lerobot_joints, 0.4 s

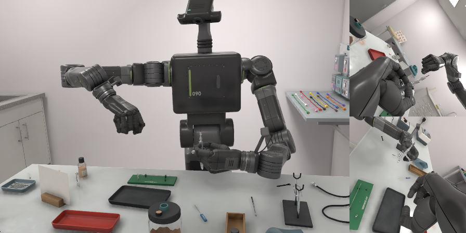R joints 102 77 -97 113 116 -58 -36, 397 -267 199, 3 6 -100, 42 91 7, 9, tips 18 30 106, 18 64 108, 6 44 74, -10 41 65, -22 38 59. L joints 33 10 -27 74 118 -72 14, 433 -50 173, -67 -72 18, -73 68 0, 0, tips 18 -35 106, 19 -55 108, 7 -45 63, -10 -43 56, -22 -42 51. Torso joints 371. Base. Camera 1378 -68 502, -97 -5 -24, -4 100 -4
{"right_j1.pos": 101.8, "right_j2.pos": 76.8, "right_j3.pos": -96.6, "right_j4.pos": 112.5, "right_j5.pos": 116.4, "right_j6.pos": -58.3, "right_j7.pos": -35.6, "right_grip.pos": 9, "right_thumb_x.pos": 17.6, "right_thumb_y.pos": 29.9, "right_thumb_z.pos": 106.5, "right_index_x.pos": 17.9, "right_index_y.pos": 64.2, "right_index_z.pos": 108.1, "right_middle_x.pos": 6.1, "right_middle_y.pos": 43.7, "right_middle_z.pos": 74.2, "right_ring_x.pos": -9.6, "right_ring_y.pos": 40.7, "right_ring_z.pos": 65.2, "right_little_x.pos": -21.6, "right_little_y.pos": 38.4, "right_little_z.pos": 59.0, "left_j1.pos": 33.4, "left_j2.pos": 9.8, "left_j3.pos": -26.7, "left_j4.pos": 73.6, "left_j5.pos": 117.7, "left_j6.pos": -71.9, "left_j7.pos": 14.1, "left_grip.pos": 0, "left_thumb_x.pos": 18.0, "left_thumb_y.pos": -35.1, "left_thumb_z.pos": 106.0, "left_index_x.pos": 18.9, "left_index_y.pos": -54.6, "left_index_z.pos": 107.8, "left_middle_x.pos": 6.6, "left_middle_y.pos": -45.3, "left_middle_z.pos": 62.9, "left_ring_x.pos": -10.0, "left_ring_y.pos": -42.7, "left_ring_z.pos": 55.9, "left_little_x.pos": -22.0, "left_little_y.pos": -41.6, "left_little_z.pos": 50.5, "t1.pos": 370.7, "forward.pos": 0.0, "left.pos": 0.0, "turn_left.pos": 0.0}

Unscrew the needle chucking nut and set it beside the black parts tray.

{"right_j1.pos": 107.6, "right_j2.pos": 61.5, "right_j3.pos": -98.6, "right_j4.pos": 114.8, "right_j5.pos": 108.5, "right_j6.pos": -52.2, "right_j7.pos": -12.6, "right_grip.pos": 10, "right_thumb_x.pos": 17.7, "right_thumb_y.pos": 29.8, "right_thumb_z.pos": 106.5, "right_index_x.pos": 18.0, "right_index_y.pos": 64.8, "right_index_z.pos": 107.5, "right_middle_x.pos": 5.7, "right_middle_y.pos": 43.8, "right_middle_z.pos": 73.6, "right_ring_x.pos": -9.7, "right_ring_y.pos": 40.7, "right_ring_z.pos": 65.5, "right_little_x.pos": -21.3, "right_little_y.pos": 38.6, "right_little_z.pos": 58.5, "left_j1.pos": 33.5, "left_j2.pos": 9.9, "left_j3.pos": -26.8, "left_j4.pos": 74.0, "left_j5.pos": 117.7, "left_j6.pos": -71.7, "left_j7.pos": 14.5, "left_grip.pos": 0, "left_thumb_x.pos": 19.9, "left_thumb_y.pos": -54.9, "left_thumb_z.pos": 94.1, "left_index_x.pos": 24.0, "left_index_y.pos": -33.7, "left_index_z.pos": 88.7, "left_middle_x.pos": 6.6, "left_middle_y.pos": -45.4, "left_middle_z.pos": 63.0, "left_ring_x.pos": -10.5, "left_ring_y.pos": -42.2, "left_ring_z.pos": 56.5, "left_little_x.pos": -21.5, "left_little_y.pos": -41.6, "left_little_z.pos": 50.9, "t1.pos": 368.1, "forward.pos": 0.0, "left.pos": 0.0, "turn_left.pos": 0.0}
